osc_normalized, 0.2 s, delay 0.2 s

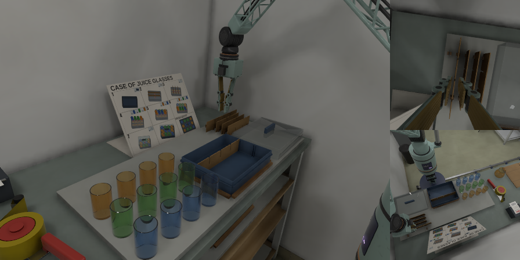R 852 -270 956, 0 0 -100, -100 0 0, 20. Camera 202 780 1363, 57 -72 -40, -77 -64 5

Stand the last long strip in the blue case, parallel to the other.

[-0.005, 0.025, -0.084, 0.000, 0.000, 0.000, 0.77]
